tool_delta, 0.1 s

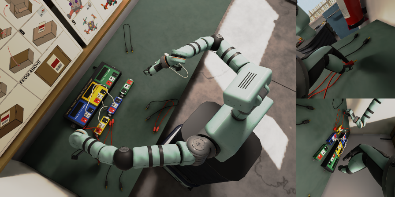R 83 1120 616, -47 77 44, -68 0 -73, 10, tips 12 23 105, 13 56 106, 6 36 62. L -155 1294 163, -4 97 -23, -98 1 21, 2, tips 13 -29 105, 13 -50 105, 6 -38 53. Base. Camera 1333, 7 93 37, 100 -8 0

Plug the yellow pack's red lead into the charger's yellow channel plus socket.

R500500500500500500501t499500501i500500500m500500500 L499506499494500518498t501493498i501507498m500500500 B500500500
